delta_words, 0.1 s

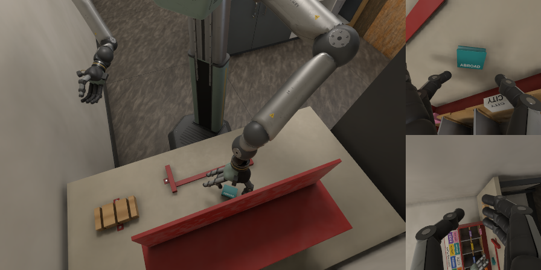R -523 683 631, -20 18 -96, 3 98 17, 30, tips 0 -24 144, 23 23 146, 0 23 147, -23 23 147. L 92 794 256, -9 97 -24, 95 1 -32, 74, tips 0 47 145, 23 -102 130, 0 -45 146, -23 -100 131. Base. Camera 858, -2 85 53, 100 2 0

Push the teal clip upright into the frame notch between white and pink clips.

R right 0 open 1t500500500i500500500m500501500r500500500 L left 2 down 5 near 1 tipaway 0 close 4t500497500i500500500m500503500r500498498 B500500500
